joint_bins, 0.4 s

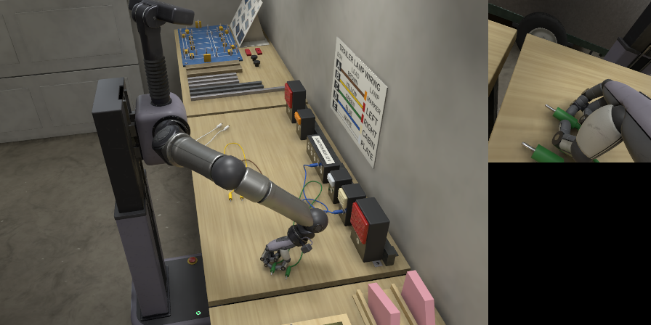R joints 119 60 17 76 120 94 33, 316 -463 822, -21 -33 -92, -87 50 2, 1, tips 15 29 89, 15 48 91, 6 37 54, -9 35 49. Torso joints 735. Base. Camera 112 -1310 1845, 12 80 -59, 98 -18 -4

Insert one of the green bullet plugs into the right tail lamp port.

158 124 122 148 108 143 117 0 128 128 128 128 128 128 128 129 128 128 129 127 128 128 128 128
